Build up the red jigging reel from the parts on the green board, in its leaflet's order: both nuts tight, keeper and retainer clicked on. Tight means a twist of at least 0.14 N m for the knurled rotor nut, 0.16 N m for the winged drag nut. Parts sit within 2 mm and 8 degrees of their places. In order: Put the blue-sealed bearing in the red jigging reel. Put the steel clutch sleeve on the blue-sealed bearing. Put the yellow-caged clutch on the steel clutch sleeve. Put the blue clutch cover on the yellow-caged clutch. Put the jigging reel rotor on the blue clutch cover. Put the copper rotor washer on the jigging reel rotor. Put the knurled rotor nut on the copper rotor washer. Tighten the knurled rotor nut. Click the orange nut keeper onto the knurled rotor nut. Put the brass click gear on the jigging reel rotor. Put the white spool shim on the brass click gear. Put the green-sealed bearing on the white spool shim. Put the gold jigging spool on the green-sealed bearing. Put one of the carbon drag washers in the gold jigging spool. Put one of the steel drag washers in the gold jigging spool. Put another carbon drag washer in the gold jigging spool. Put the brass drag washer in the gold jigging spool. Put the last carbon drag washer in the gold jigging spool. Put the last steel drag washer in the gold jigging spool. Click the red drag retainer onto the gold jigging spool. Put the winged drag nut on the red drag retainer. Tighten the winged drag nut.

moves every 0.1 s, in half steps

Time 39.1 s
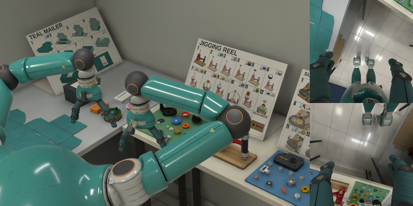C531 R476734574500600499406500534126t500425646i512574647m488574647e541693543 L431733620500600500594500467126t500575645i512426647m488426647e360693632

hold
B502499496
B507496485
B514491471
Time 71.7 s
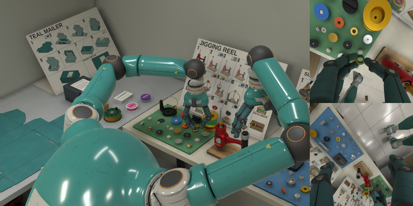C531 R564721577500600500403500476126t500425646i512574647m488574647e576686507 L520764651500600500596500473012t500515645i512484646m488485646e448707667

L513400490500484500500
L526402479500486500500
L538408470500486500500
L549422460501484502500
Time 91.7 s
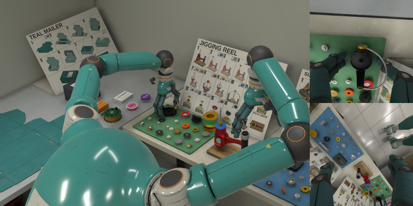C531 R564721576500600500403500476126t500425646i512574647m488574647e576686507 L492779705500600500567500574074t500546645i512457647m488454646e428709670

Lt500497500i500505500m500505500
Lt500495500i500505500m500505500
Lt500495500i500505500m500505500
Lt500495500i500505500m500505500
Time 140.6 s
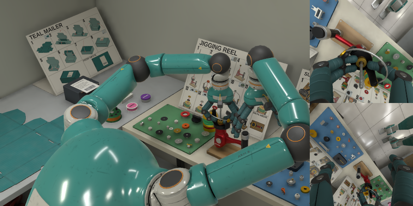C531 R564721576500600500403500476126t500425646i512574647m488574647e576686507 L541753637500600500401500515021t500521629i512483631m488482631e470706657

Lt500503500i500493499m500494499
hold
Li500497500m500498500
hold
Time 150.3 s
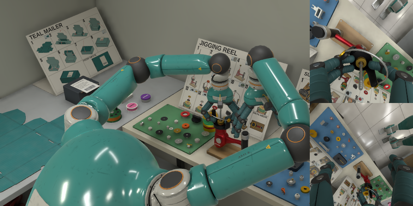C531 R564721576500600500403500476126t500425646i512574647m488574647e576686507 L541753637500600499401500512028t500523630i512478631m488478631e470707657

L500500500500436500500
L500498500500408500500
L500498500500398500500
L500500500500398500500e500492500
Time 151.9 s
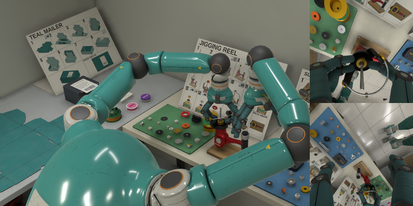C531 R564721576500600500403500476126t500425646i512574647m488574647e576686507 L541753637500600500597500477028t500523630i512478631m488478631e469703657

L500500500498398501500
L500500500498398501500
L498502501501396502500
L500498500500398500500
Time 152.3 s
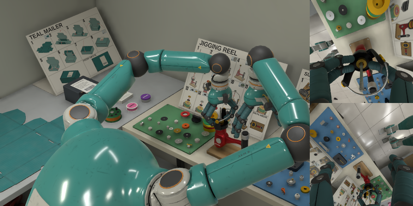C531 R564721577500600500403500476126t500425646i512574647m488574647e576686507 L541753637500600500586500552028t500523630i512478631m488478631e469700657

L501500497500398500500
L500500500500398500500
L500500500500398500500e497484497
L500500500498396501500
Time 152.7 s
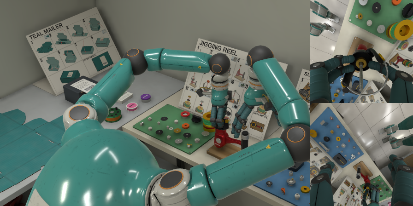C531 R564721576500600500403500476126t500425646i512574647m488574647e576686507 L541753637500600500525500597028t500523630i512478631m488478631e469698656

L500498500498396501500
L500498500500396500500
L500500500501398502500
L500500500501398502500
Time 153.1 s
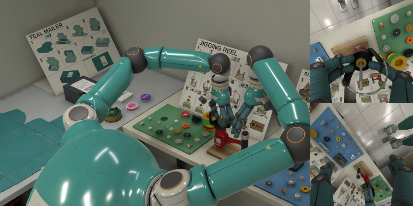C531 R564721576500600500403500476126t500425646i512574647m488574647e576686507 L541753637500600500458500591028t500523630i512478631m488478631e469696656

L500500500500398500500
L500502500500422500500
L500502500500462500500
hold
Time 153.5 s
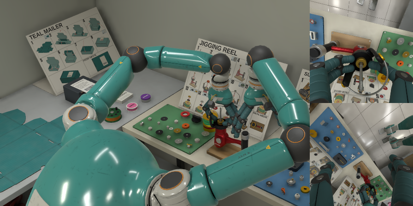C531 R564721576500600500403500476126t500425646i512574647m488574647e576686507 L541753637500600500416500555028t500523630i512478631m488478631e469695655

hold
Lt500494500i500504500m500504500
Li500505500m500505500
Lt500495500i500505500m500505500
Lt500502500i500505500m500505500
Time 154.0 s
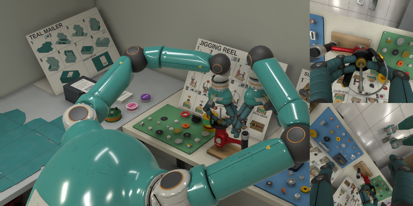C531 R564721576500600500403500476126t500425646i512574647m488574647e576687507 L541753637500600500416500555019t500518630i512482631m488482631e469695655

L500500500i500505500m500505500
Li500505500m500505500
Lt500500499i500501500m500501500
Lt500496498i500502498m500502498
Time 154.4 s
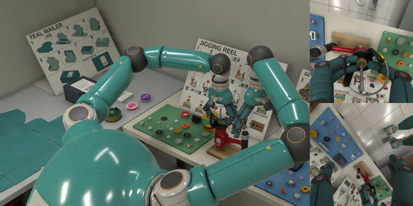C531 R564721576500600500403500476126t500425646i512574647m488574647e576687507 L541753637500600500416500555018t500521630i512486631m488485631e469695655

Lt500492497i500504497m500505497
Lt500491496i500507496m500507496
L499500503500508500500
L499500503500544500500t500492496i500509496m500509496
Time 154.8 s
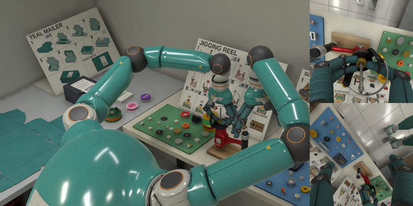C531 R564721576500600500403500476126t500425646i512574647m488574647e576687507 L541753637500600500418500557016t500518628i512485631m488485631e469695655

L499500503500582500500
L500500500500598500500e498502501
L500500500500602500500
L498500501500604500500
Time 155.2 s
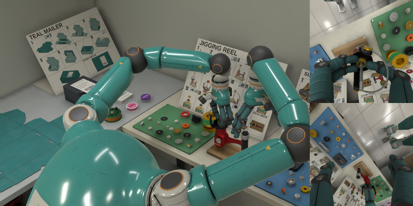C531 R564721576500600500403500476126t500425646i512574647m488574647e577687507 L541753637500600500462500593015t500518629i512486631m488485631e469696656

L499500503500604500500
L500500500500604500500
L500500500499602498500
L500500500499602498500
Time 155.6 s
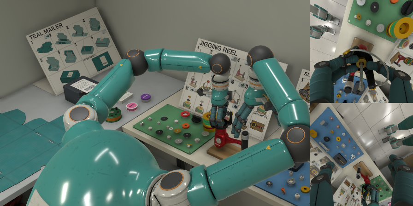C531 R564721576500600500403500476126t500425646i512574647m488574647e576687507 L541753637500600500539500592015t500518629i512486631m488485631e469699656

L500500500500604500500
L500500500502604499500
L500500500502604499500e500500500
L500500500500602500500
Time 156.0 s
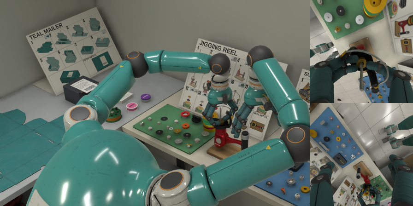C531 R564721576500600500403500476126t500425646i512574647m488574647e576687507 L541753637500600500596500528015t500518629i512486631m488485631e469701657

L500500500500602500500
L500500500500602500500
L500500500500604500500
L500500500500604500500
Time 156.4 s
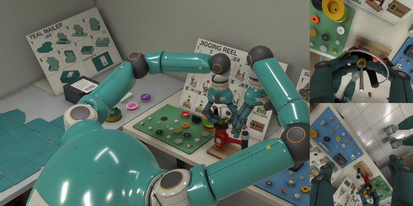C531 R564721577500600500403500476126t500425646i512574647m488574647e576686507 L541753637500600500592500462015t500518629i512486631m488485631e470703657

L500500500499602498500
L500500500499602498500
L500500500500604500500
L500500500500604500500e498502501
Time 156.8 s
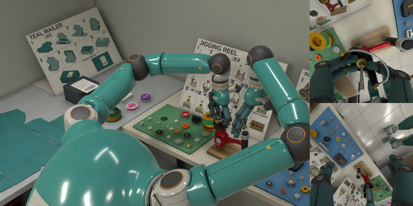C531 R564721576500600500403500476126t500425646i512574647m488574647e576686507 L541753637500600500529500404015t500518629i512486631m488485631e470705657

L498500501500602500500
L498500501500602500500
L498500501500602500500
L498500501500602500500
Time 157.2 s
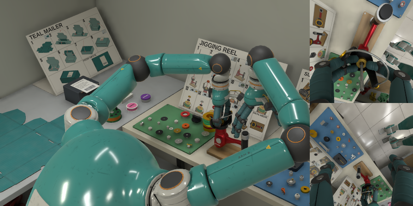C531 R564721576500600500403500476126t500425646i512574647m488574647e576686507 L541753637500600500463499407015t500518629i512486631m488485631e470705657

L498500501500604500500
L498500501500604500500
L498498501499602498500
L498498501499602498500e496498501
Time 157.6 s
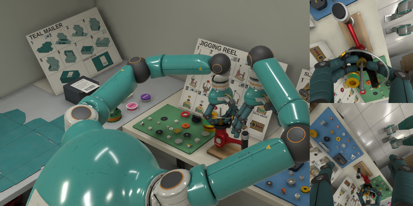C531 R564721576500600500403500476126t500425646i512574647m488574647e576686507 L541753637500600499405500470015t500518629i512486631m488485631e470707657

L498498501502596499500
L498500501502560499500
L499500503500520500500
hold
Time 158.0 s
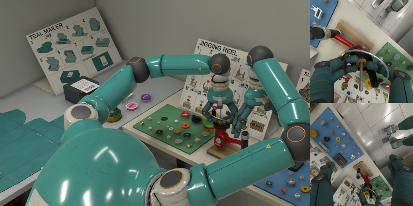C531 R564721576500600500403500476126t500425646i512574647m488574647e576686507 L541753637500600500401500515015t500518629i512486631m488485631e470707657

hold
Lt500494497i500507496m500507496
Lt500498499i500502499m500502499
Lt500501500i500499500m500499500
Lt500502500i500498500m500498500
Lt500504500i500496500m500496500
L500500500t500505500i500496500m500495500
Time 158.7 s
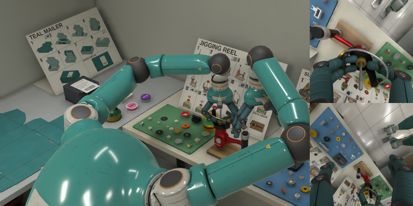C531 R564721576500600500403500476126t500425646i512574647m488574647e576686507 L541753637500600500401500515020t500520629i512483632m488483632e470707657

Li500493499m500494499
Li500495499m500496499
Li500497499
Lt500500501
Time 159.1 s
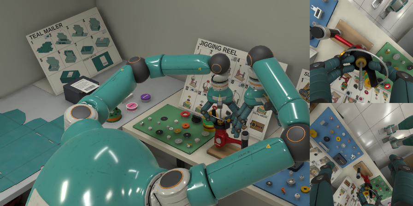C531 R564721576500600500403500476126t500425646i512574647m488574647e576686507 L541753637500600500401500515028t500524629i512478631m488478631e470707657

L500500500500494500500
L500500500500456500500
L500500500500418500500
L500500500500400500500
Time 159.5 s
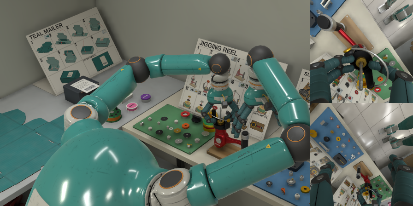C531 R564721576500600500403500476126t500425646i512574647m488574647e576686507 L541753637500600500400500493029t500524630i512478630m488478631e470707657

L500500500498396501500
L500500500498396501500
L500500500500398500500e500490500
L500500500500398500500
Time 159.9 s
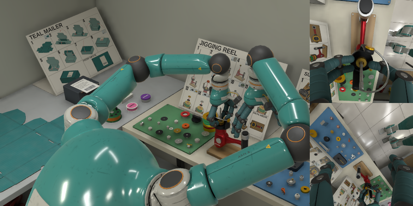C531 R564721577500600500403500476126t500425646i512574647m488574647e576687507 L541753637500600500442500419029t500524630i512478630m488478631e470705657

L500498500500398500500
L501498502500398500500
L500502500500396500500
L500500500500396500500
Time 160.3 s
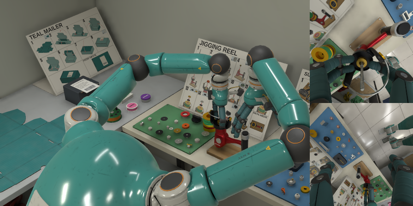C531 R564721577500600500403500476126t500425646i512574647m488574647e576687507 L541753637500600500516500401029t500523630i512478630m488478631e470705657

L500500500498398501500
L500500500498398501500e499488498
L500500500500396500500
L500500500500398500500
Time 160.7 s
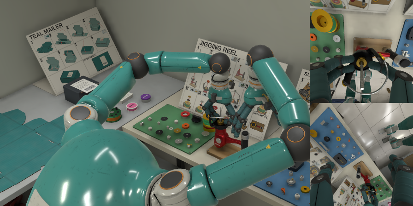C531 R564721577500600500403500475126t500425646i512574647m488574647e576686507 L541753637500600500575499433029t500523630i512478630m488478631e469702657

L500504500499398503500
L500498500500398500500
L499500498500396500500
L500500500500396500500
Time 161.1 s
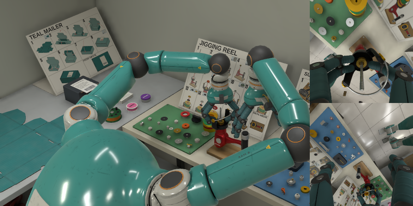C531 R564721576500600500403500476126t500425646i512574647m488574647e576686507 L541753637500600500599500515029t500523630i512478630m488478631e469702657

L500500500501398502500e499486496
L500500500500398500500
L500500500500396500500
L500500500498396501500
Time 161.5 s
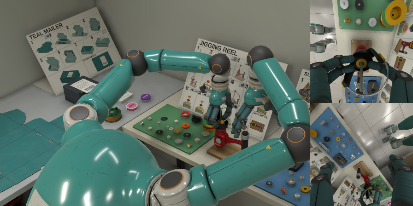C531 R564721576500600500403500476126t500425646i512574647m488574647e576686507 L541753637500600500560500580029t500523630i512478630m488478631e469699657

L500500500498398501500
L500500500500398500500
L500500500500398500500
L500500500500398500500
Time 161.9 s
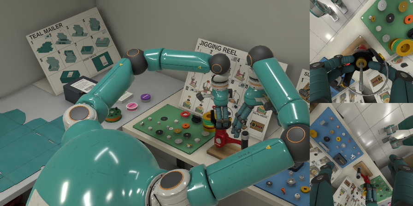C531 R564721576500600500403500476126t500425646i512574647m488574647e576686507 L541753637500600500486500599029t500523630i512478630m488478631e469698656

L500500500500398500500e499484496
L500500500500398500500
L498500501498404501500
L498502501498440501500
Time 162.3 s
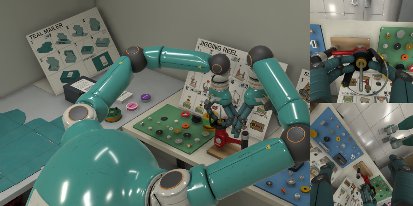C531 R564721576500600500403500476126t500425646i512574647m488574647e576686507 L541753637500600500422500562029t500523630i512478630m488478631e469695656

L501500502500478500500
hold
hold
hold
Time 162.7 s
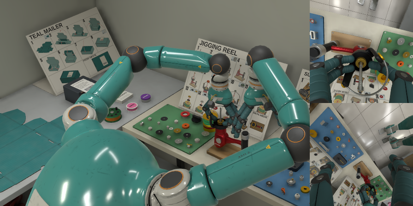C531 R564721576500600500403500476126t500425646i512574647m488574647e576686507 L541753637500600500416500554029t500523630i512478630m488478631e468695656

Lt500495500i500505500m500505500
hold
Lt500495500i500505500m500505500
Lt500497500i500505500m500505500
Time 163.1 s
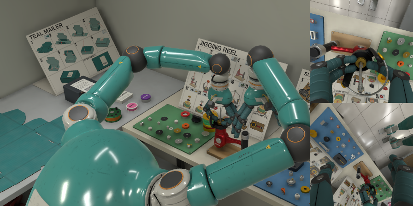C531 R564721576500600500403500476126t500425646i512574647m488574647e576686507 L541753637500600500416500555019t500519630i512483630m488483631e468695656

Lt500502500i500505500m500505500
Li500505500m500505500
Lt500499499i500501499m500501499
Lt500494497i500503498m500503498
Lt500491495i500505496m500505496
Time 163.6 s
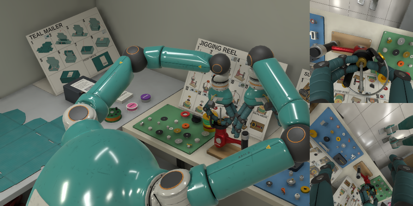C531 R564721576500600500403500476126t500425646i512574647m488574647e576686507 L541753637500600500416500555017t500519629i512485631m488485631e469695656

Lt500492496i500507496m500507496
L498500501500524500500t500492497i500508496m500509496
L500500500500566500500
L500500500500594500500
